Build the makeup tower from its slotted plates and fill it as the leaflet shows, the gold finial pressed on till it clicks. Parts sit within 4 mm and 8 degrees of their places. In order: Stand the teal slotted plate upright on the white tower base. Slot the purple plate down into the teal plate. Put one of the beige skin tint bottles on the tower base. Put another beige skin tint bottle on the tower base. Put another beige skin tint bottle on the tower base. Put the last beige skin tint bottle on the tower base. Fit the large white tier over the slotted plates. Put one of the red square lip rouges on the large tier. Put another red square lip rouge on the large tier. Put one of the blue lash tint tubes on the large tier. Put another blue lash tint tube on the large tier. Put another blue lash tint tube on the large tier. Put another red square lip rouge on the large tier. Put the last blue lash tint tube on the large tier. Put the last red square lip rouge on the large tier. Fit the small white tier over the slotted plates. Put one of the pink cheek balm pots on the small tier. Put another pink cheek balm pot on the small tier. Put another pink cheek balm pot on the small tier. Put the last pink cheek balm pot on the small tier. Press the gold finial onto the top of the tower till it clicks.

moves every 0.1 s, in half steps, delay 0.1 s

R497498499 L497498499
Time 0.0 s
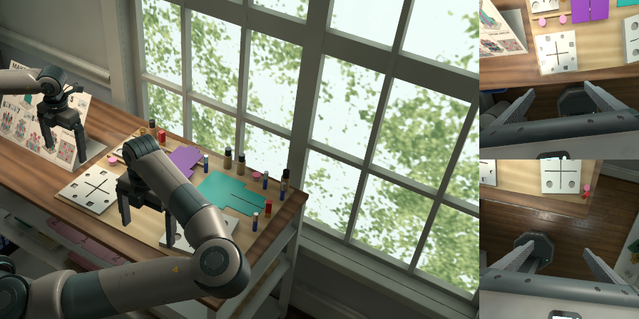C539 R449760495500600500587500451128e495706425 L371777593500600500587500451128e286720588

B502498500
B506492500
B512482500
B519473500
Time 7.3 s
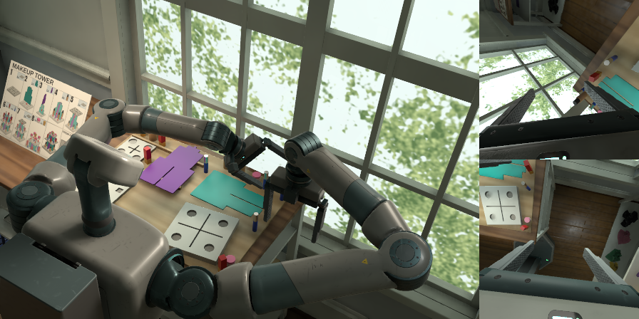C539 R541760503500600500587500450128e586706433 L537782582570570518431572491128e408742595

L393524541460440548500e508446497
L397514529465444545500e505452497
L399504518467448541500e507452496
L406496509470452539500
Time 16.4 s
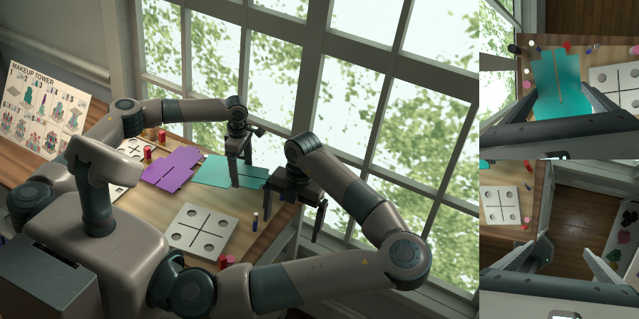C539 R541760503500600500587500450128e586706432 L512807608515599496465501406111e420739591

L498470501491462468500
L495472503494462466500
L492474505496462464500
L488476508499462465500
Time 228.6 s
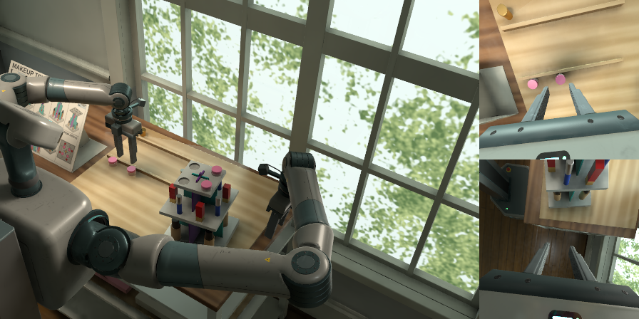C539 R535786524487599509553499585051e539722433 L409819637500600500585500447052e325744627

hold
R510504493498498497500 L500512500
L497502499502500499500
hold
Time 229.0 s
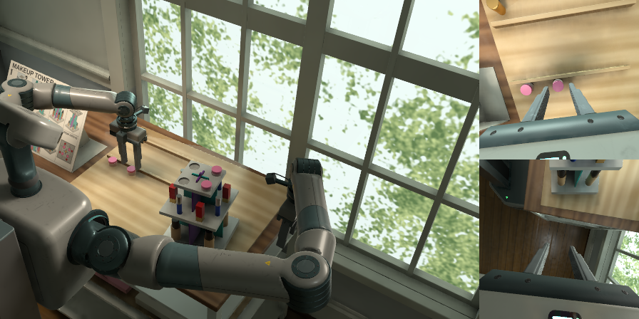C539 R542789520491599505550500586051e539724432 L411826637500600500587500450052e328748626

hold
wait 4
R496496501
hold
hold
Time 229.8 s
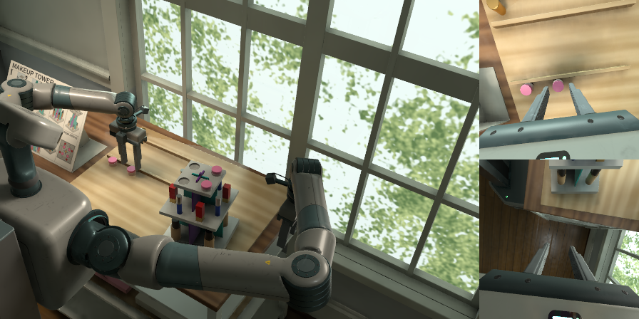C539 R542789520491600505550500586051e539723432 L411826637500600500587500450052e327748626

hold
hold
L496512501
L494526502
L494538502
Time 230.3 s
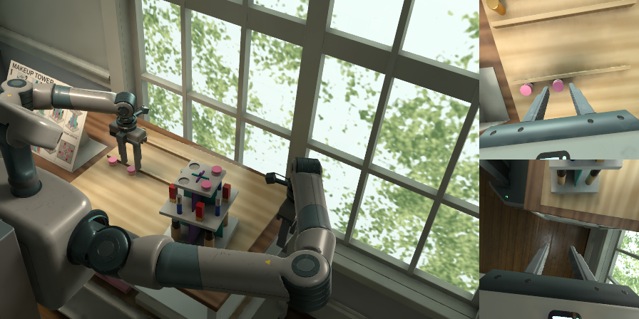C539 R542789521491600505550500586051e539723432 L411827637500600500587500450052e327748626

L494538502
L497526499
L497514499
hold
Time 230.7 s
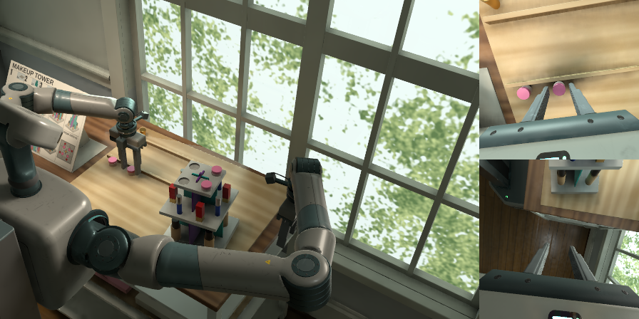C539 R542789521491600505550500586051e539723432 L411833638500600500587500450052e327751626

L497500499
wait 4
L498498501
hold
hold
hold
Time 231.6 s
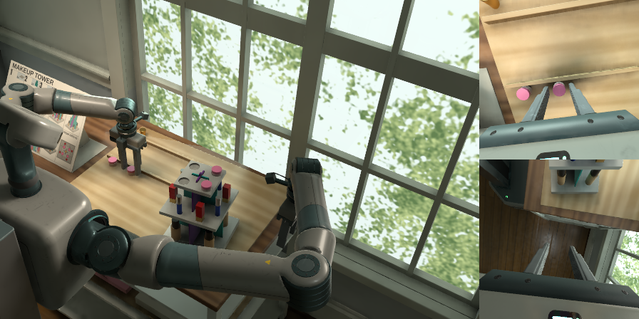C539 R542789521491600505550500586051e539723432 L411833638500600500587500450052e327752626

hold
L499498498500500500472
hold
hold
hold
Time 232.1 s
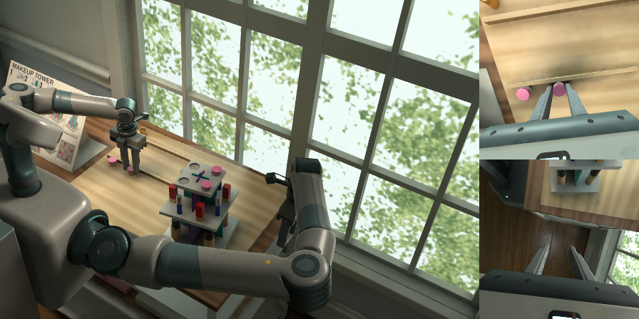C539 R542789521491600505550500586051e539723432 L411833638500600500587500450031e327752626

L497486499
L497464499e499476503
Re501494504 L497436499500502500504
L497408499500504500500
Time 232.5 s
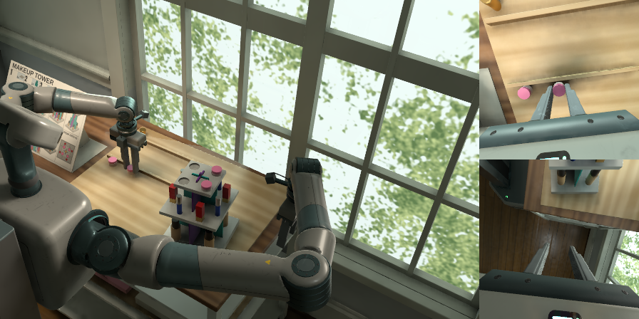C539 R542789521491600505550500586051e539723432 L411830638500600500587500450031e327751626

L499386498500508500500
L499368496500512500500
L509362485500516500500
L521364467498518501500
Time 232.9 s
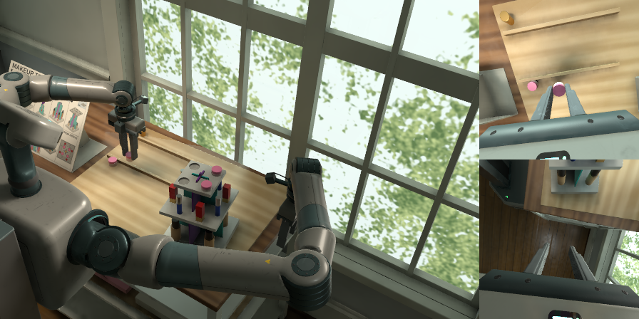C539 R542789521491600505550500586051e539723432 L411813638500600501584500446031e326742627

L537378444498520501500e540436500
L552396423498520501500e557442499
L562414406500518500500e570452497
L570428396500518500500e582456494
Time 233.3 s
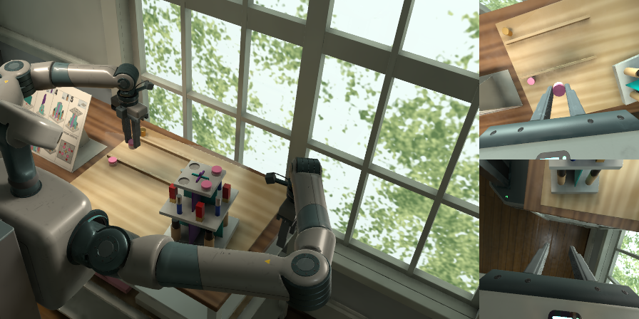C539 R542789521491600505550500586051e539723432 L417794629500600500578500438031e331732627

L574438391500518500500
L576442390497518499500
L575442388499516498500
L575444388499516498500
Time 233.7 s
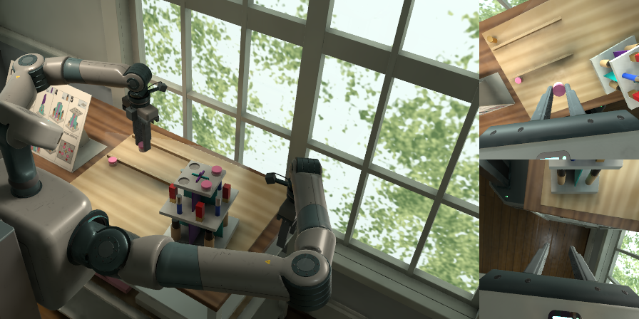C539 R542789521491600505550500586051e539723432 L430784612500600500572500430031e344725626

L575444388500516500500
L576444387500518500500
L576444387500518500500e606456461
L575442388499516498500
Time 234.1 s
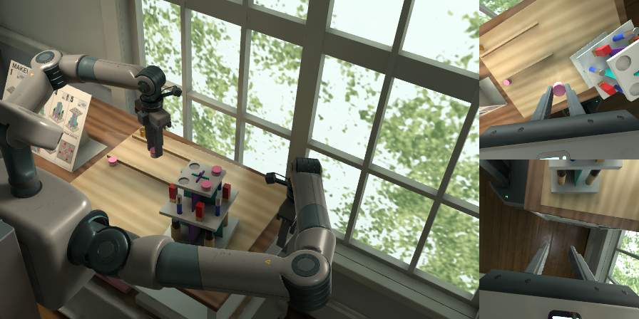C539 R542789521491600505550500586051e539723432 L442775595500600500565501424031e360719622

L575444388499516498500
L575444388499516498500
L576444390500516500500
L574446391500518500500
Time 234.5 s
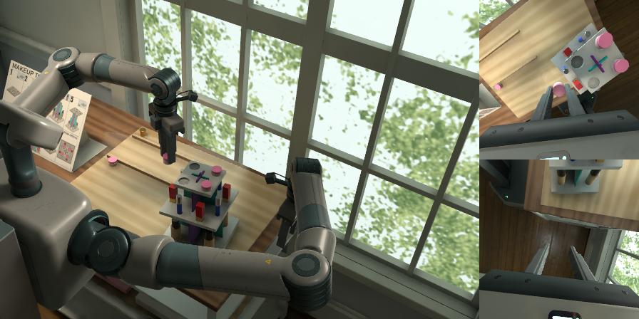C539 R542789521492600505550500586051e539723432 L454766577500600500558500418031e376712614

L566460401500516500500
L554486419499512498500
L535512444499508498500
L518530469
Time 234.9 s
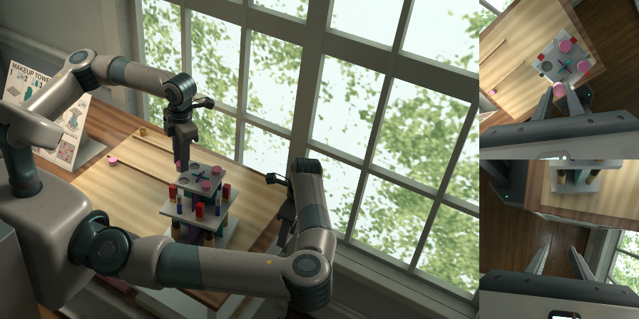C539 R542789520491599505550500586051e539723432 L465761562499600500551501414031e391707604

L506536487e512518497
L499532496
L497522499
hold
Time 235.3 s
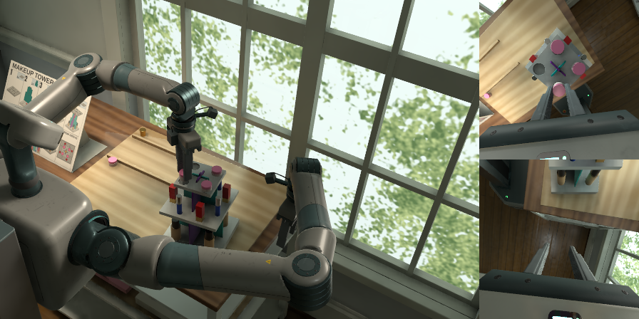C539 R542789521491600505550500586051e539723432 L467767559500600500550500413031e394709603

L497504499
hold
hold
hold
hold
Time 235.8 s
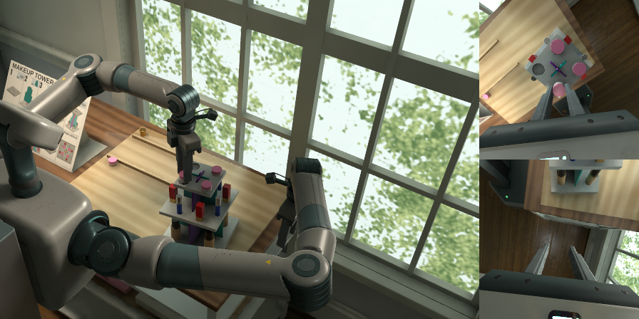C539 R542789521491600505550500586051e539723432 L467768559500600500550500413031e394710603

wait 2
L496500498
L494504499
L493508497
L494510499
L494512499
L496512501
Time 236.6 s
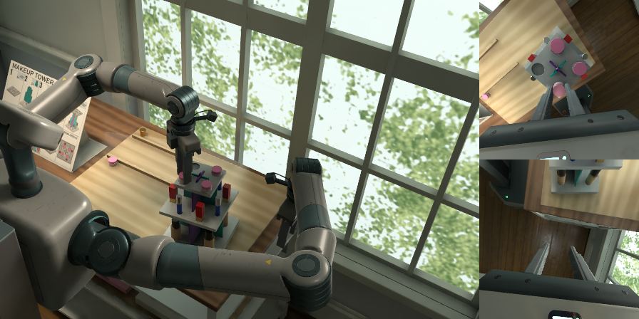C539 R542789521491600505550500586051e539723432 L467769559500600500550500413031e394711603

L497510499
hold
hold
L497498499
hold
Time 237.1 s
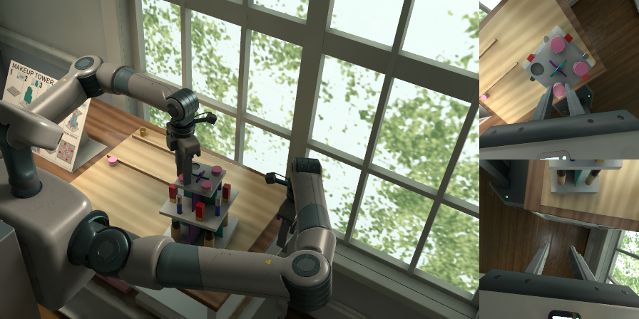C539 R542789521491600505550500586051e539723432 L467771559500600500550500413031e394712604

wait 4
L497498499500500500521
hold
hold
hold
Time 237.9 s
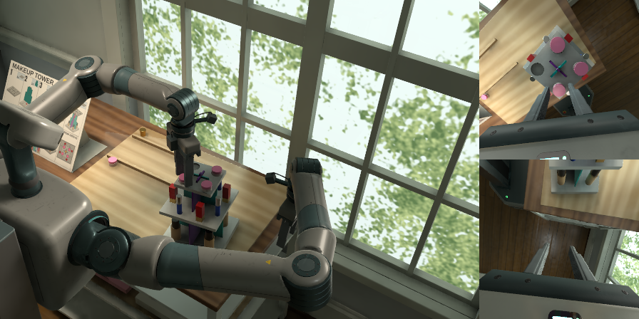C539 R542789521491600505550500586051e539723432 L467771559500600500550500413052e394712604

L496486498
L496464498
L484448513500498500500
L463448539500496500500
L438462570500492500500
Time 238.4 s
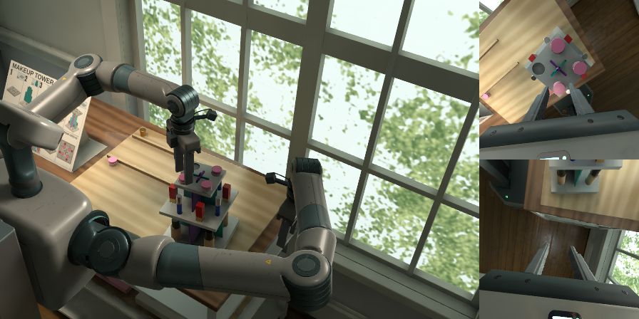C539 R542789521491600505550500586051e539723432 L466767560500600500550500413052e394710603

L417482596500490500500
L407498609500488500500
L402508613500486500500
L402510613500486500500e383518556
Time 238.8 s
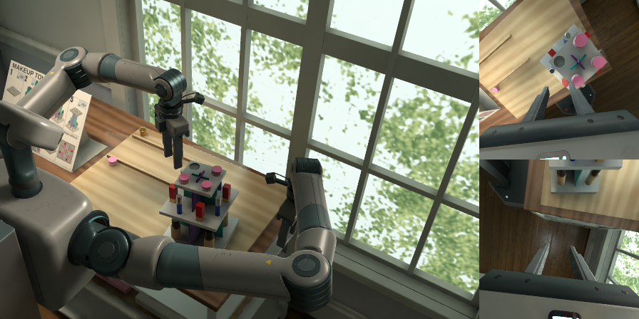C539 R542789521491599505550500586051e539723432 L456763572500600500554500416052e381709611

L402512613500486500500e383518548
L402512613501486502500
L400512614501486502500
L401512616501486502500
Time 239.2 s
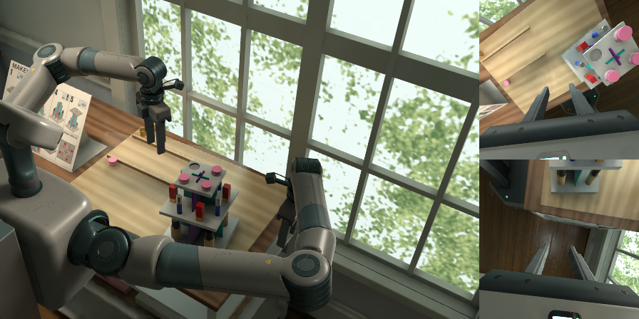C539 R542789521491599505550500586051e539723432 L441765590500600500560499420052e362712620

L401512616500486500500
L400512614500486500500
L400512614500486500500
L400510614503486501500e399518507
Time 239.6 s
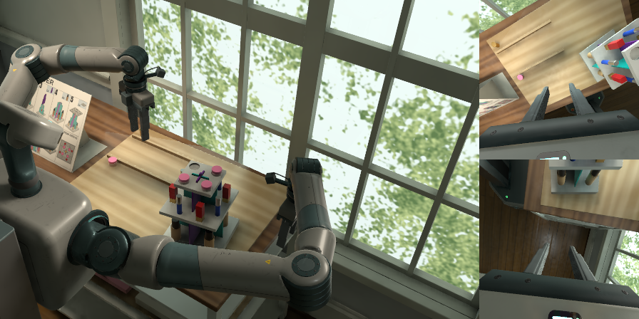C539 R542789521491599505550500586051e539723432 L426767609500600499566499425052e343716624

L403510614503486501500e406516502
L402512613501486502500e411516499
L402516613501486502500e417520497
L404530609500486500500e424528497
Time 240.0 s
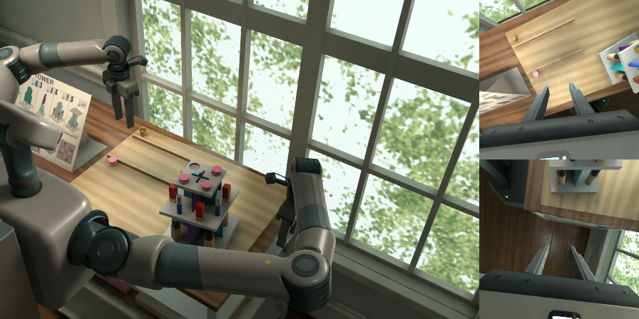C539 R542789521491599505550500586051e539723432 L411769627500600500572500430052e327719625

L410550603500484500500e430534496
L423580587502484499500
L442606565503482501500
L463628541503484501500
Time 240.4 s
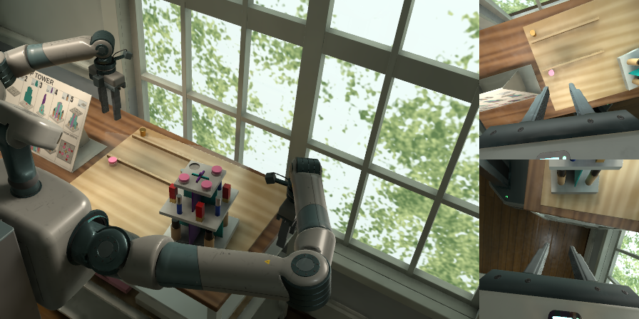C539 R542789521491599505550500586051e539723432 L396776644500600499577499437052e315724624

L480640520501484502500
L489646509500486500500
L496648501500486500500e498566501
L497642499502488499500
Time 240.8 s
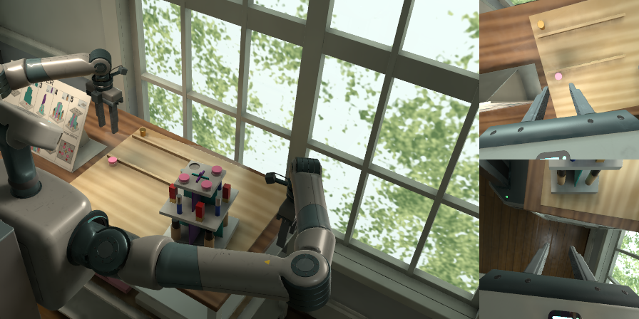C539 R542789521491600505550500586051e539723432 L392797649500600500583500444052e311735625

L498630497502490499500
L499610498502492499500
L499586498
L499558498
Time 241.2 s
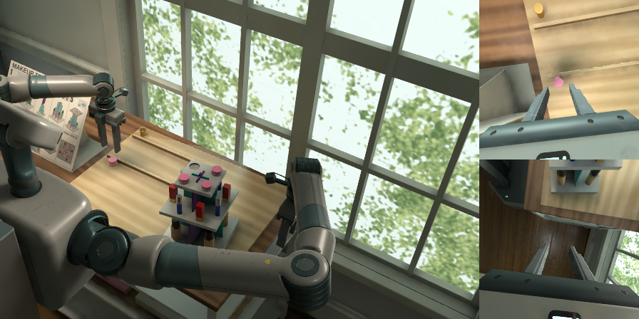C539 R542789521491600505550500586051e539723432 L392819649500600500586500449052e311745624

L497532499
hold
hold
hold
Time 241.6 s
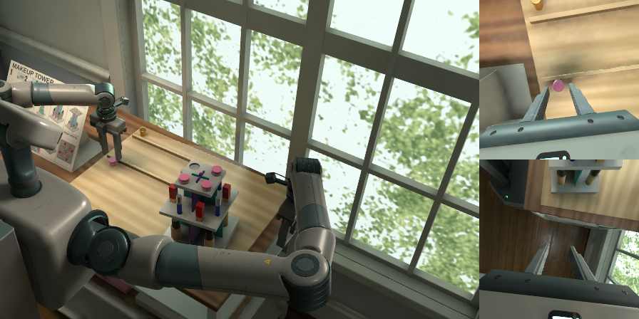C539 R542789521491600505550500586051e539723432 L392826649500600500587500450052e311749624

hold
L497514499
L496528501
L496538501
L497536499
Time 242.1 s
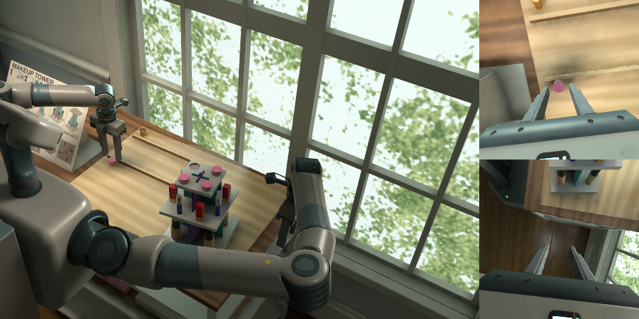C539 R542789521491600505550500586051e539723432 L392828649500600500587500450052e311750624

L497526499
hold
hold
hold
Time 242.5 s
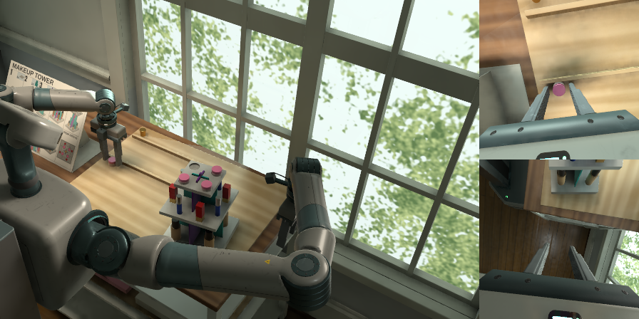C539 R542789521491600505550500586051e539723432 L391833650500600500587500450052e311752624

hold
L499498498500500500472
hold
hold
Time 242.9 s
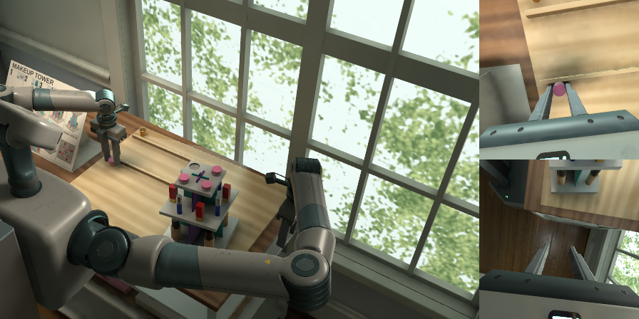C539 R542789521491600505550500586051e539723432 L391833649500600500587500450031e311752624

hold
L497486499
L497464499
L502434496500496500504e499468503
L508406490500492500500e503452505
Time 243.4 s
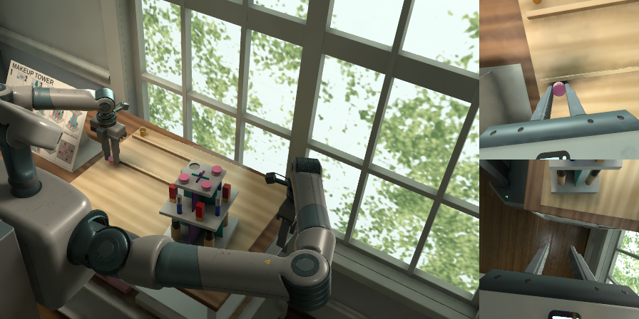C539 R542789521491600505550500586051e539723432 L391831650500600500587500450031e311752624

L526394473500486500500
L548396454500480500500
L573406433500476500500
L587418421500474500500
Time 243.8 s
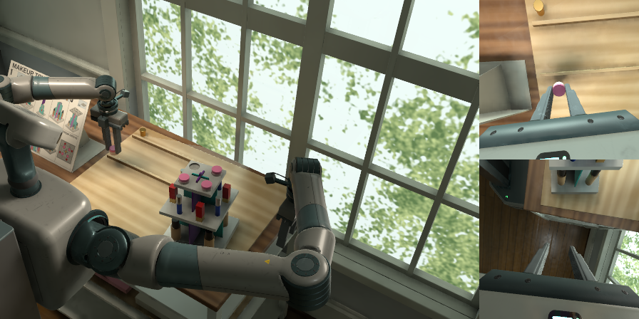C539 R541789521492600505550500586051e539723432 L396815645500600500590500457031e312744625

L594424414500474500500e585464513
L594426414500476500500e592462509
L595428411497476499500e597460505
L593428412499476498500
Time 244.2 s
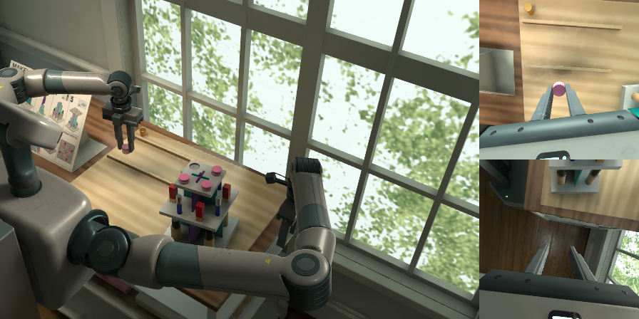C539 R542789521491600505550500586051e539723432 L411803632500600501595501470031e324738627

L595428411499474498500
L595426411500474500500
L595428411500474500500
L595428411500476500500
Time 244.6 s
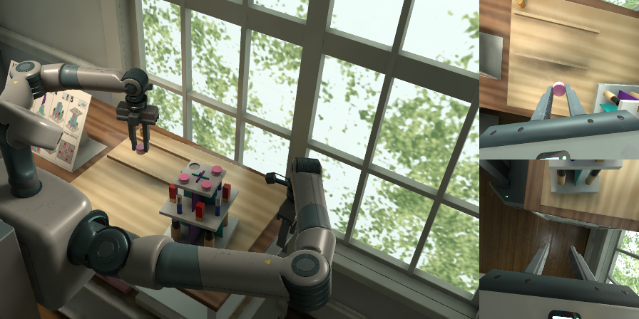C539 R542789521491600505550500586051e539723432 L427791618500600501599500484031e340732627

L594430414499476498500e609452476
L594428414499476498500
L593428412499474498500
L595428411499474498500
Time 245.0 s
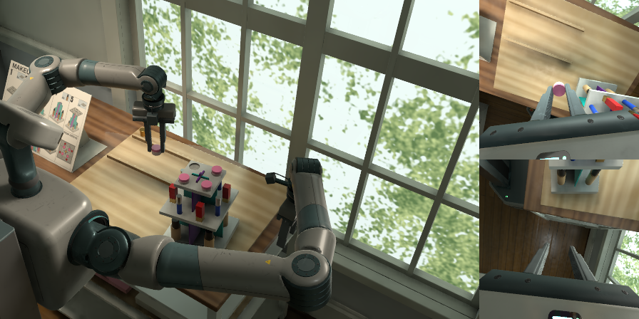C539 R542789521491600505550500586051e539723432 L442780605500600500600500497031e357724623

L595428411500474500500
L595428411500474500500
L593428412500476500500
L591430413501476497500e602448433
